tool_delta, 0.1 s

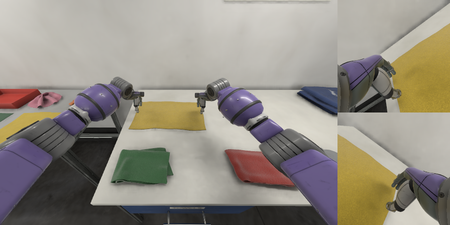R 189 416 530, 0 100 3, 1 -3 100, 47, tips 15 16 124, 21 78 125, 4 78 126, -13 78 122. L -182 416 541, 0 100 3, -1 3 -100, 46, tips 15 -16 124, 21 -78 125, 4 -78 126, -12 -78 122. Base. Head 0 40. Camera 1288, 0 65 76, 100 0 0

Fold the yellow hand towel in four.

R500524519500500500501t500500500i500501500m500500500r500501500 L497474518499500500501t501501500i500500500m500500500r500500500
